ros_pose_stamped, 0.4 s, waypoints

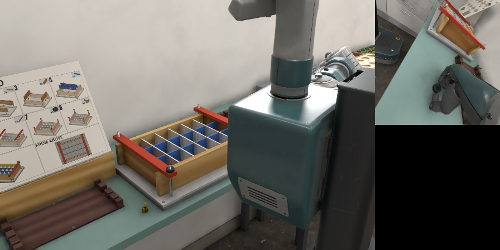R 345 -627 -24, 1 0 -100, 42 91 0, 19, tips 17 23 106, 17 71 108, 6 44 74, -10 40 66, -22 39 59. Base. Camera -253 630 660, 60 -67 -43, -76 -65 -3
pose: {position: {x: 0.3453, y: -0.6274, z: -0.0240}, orientation: {x: 0.215, y: 0.977, z: 0.002, w: 0.002}}
gripper: {position: 0.0189}
thumb: {thumb_x: 0.0169, thumb_y: 0.0234, thumb_z: 0.1063}
index: {index_x: 0.0168, index_y: 0.0708, index_z: 0.1076}
middle: {middle_x: 0.0062, middle_y: 0.0438, middle_z: 0.0744}
ring: {ring_x: -0.0099, ring_y: 0.0397, ring_z: 0.0660}
little: {little_x: -0.0216, little_y: 0.0392, little_z: 0.0595}
base: {forward: 0.0000, left: 0.0000, turn_left: 0.000}

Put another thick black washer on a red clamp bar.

pose: {position: {x: 0.3459, y: -0.6271, z: -0.0277}, orientation: {x: 0.219, y: 0.976, z: -0.002, w: 0.000}}
gripper: {position: 0.0183}
thumb: {thumb_x: 0.0169, thumb_y: 0.0249, thumb_z: 0.1062}
index: {index_x: 0.0167, index_y: 0.0697, index_z: 0.1078}
middle: {middle_x: 0.0062, middle_y: 0.0438, middle_z: 0.0735}
ring: {ring_x: -0.0099, ring_y: 0.0396, ring_z: 0.0656}
little: {little_x: -0.0214, little_y: 0.0391, little_z: 0.0595}
base: {forward: 0.0000, left: 0.0001, turn_left: 0.000}
